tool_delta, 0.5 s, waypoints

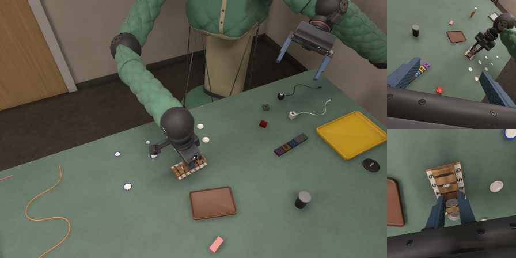R -14 738 494, 13 99 9, -54 0 84, 23. L 312 500 671, -47 57 -67, -88 -22 43, 110. Camera 766, 0 76 65, 100 0 0

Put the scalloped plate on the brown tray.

R497485473506511493498 L500500500500500500500
